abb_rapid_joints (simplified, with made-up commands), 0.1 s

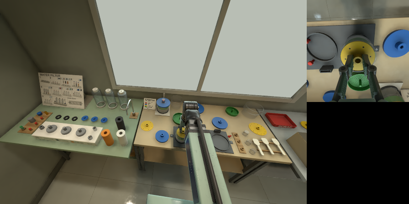R joints -5 94 13 13 0 -93 5, 535 39 98, 1 0 -100, 0 100 0, 21. Torso joints 605. Base. Camera 38 181 801, 73 9 -67, 13 -99 0
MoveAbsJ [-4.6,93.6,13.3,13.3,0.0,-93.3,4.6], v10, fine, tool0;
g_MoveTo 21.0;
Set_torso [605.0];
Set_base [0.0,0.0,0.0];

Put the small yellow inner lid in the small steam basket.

MoveAbsJ [-4.6,92.4,13.0,13.0,0.0,-92.1,4.6], v50, fine, tool0;
g_MoveTo 11.3;
Set_base [0.0,-0.2,0.0];
